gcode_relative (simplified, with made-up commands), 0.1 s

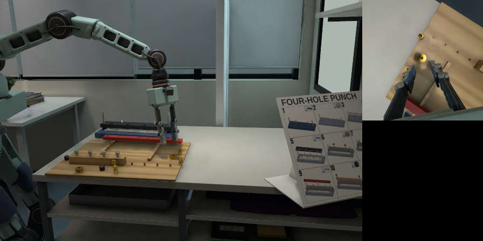R 714 -175 84, 11 -15 -98, -84 -55 -1, 40. Base. Camera 684 -1317 439, 6 97 -25, 100 -7 -2

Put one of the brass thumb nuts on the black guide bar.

G91 G1 X1.8 Y-3.6 Z-4.4 A-0.2 B-0.2 C-0.5 S39.6
